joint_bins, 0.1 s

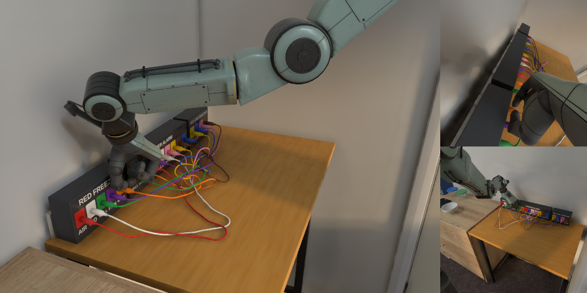R joints -32 42 42 -25 -92 130, 669 260 57, 18 19 -97, -5 -98 -20, 0, tips 18 43 128, 24 70 131, 8 54 76, -13 51 67. Torso joints 740. Camera 130 798 494, 44 -80 -41, -87 -48 0

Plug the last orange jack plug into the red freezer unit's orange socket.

125 120 147 123 120 120 16 129 125 128 128 131 128 128 128 131 128 127 131 128
